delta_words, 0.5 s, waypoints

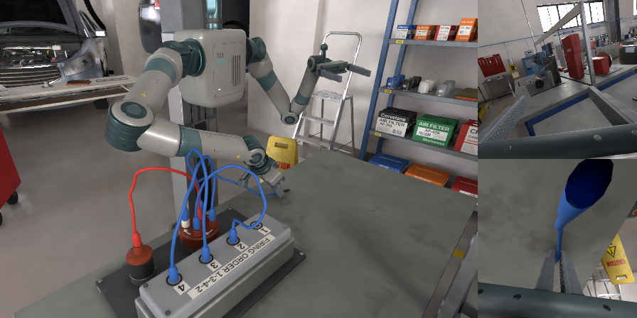R 145 550 869, 42 81 41, -59 -11 80, 10. L 461 195 1172, 35 7 -93, -93 10 -35, 128. Base. Camera 573, 0 44 90, 100 -1 0

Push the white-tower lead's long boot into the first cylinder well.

R left 35 up 102 near 108 tipnear 23 ccw 9 tipleft 19 close 10 L right 0 tipaway 0 B500500500
